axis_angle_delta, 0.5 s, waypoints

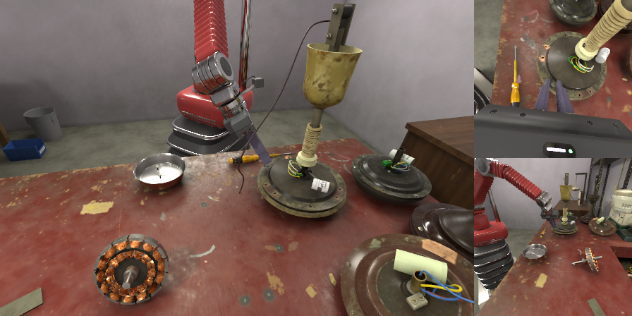R 480 525 88, -25 48 -84, 82 57 8, 16. Camera 1030 728 479, -73 -39 -57, -50 87 4

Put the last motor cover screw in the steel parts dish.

position: 0.0 0.6 -0.2; rotation: 0.31 0.47 -0.82 16.4
